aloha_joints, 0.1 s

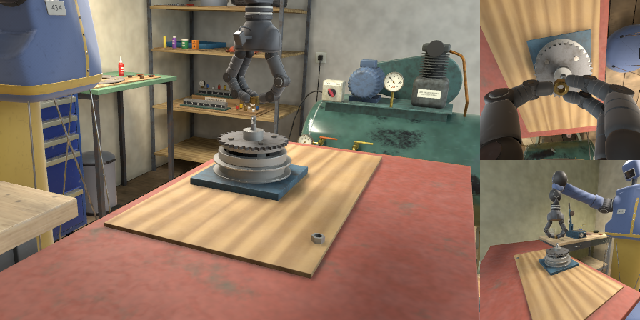R joints 117 35 -121 100 -72 18 -7, 801 -240 196, 1 -1 -100, -93 37 -1, 16, tips 0 -21 158, 15 18 160, -15 17 160. Torso joints 716. Camera 1045 -1259 374, -25 92 -29, 96 27 3
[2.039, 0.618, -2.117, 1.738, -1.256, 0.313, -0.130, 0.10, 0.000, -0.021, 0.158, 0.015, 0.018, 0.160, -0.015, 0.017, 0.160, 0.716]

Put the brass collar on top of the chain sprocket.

[2.037, 0.612, -2.127, 1.745, -1.236, 0.318, -0.128, 0.01, 0.000, -0.018, 0.157, 0.015, 0.015, 0.159, -0.015, 0.014, 0.159, 0.716]
